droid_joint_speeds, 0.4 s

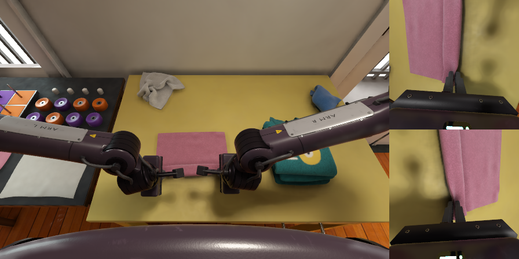R joints 87 34 -122 128 -55 -44 83, 357 -90 807, 37 10 -92, 93 0 38, 5. L joints 82 43 -118 130 -55 -46 75, 350 112 807, 37 -10 -92, -93 0 -37, 4. Torso joints 718. Base. Head 0 56. Camera 127 0 1417, 55 0 -83, 0 -100 0

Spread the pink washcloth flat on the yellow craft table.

[0.09, 0.06, 0.15, -0.03, -0.16, 0.49, 0.03, 1.00, 0.10, 0.03, 0.15, -0.03, -0.23, 0.49, 0.11, 1.00, 0.000, -0.001, 0.000, 0.000, 0.00, 0.00]
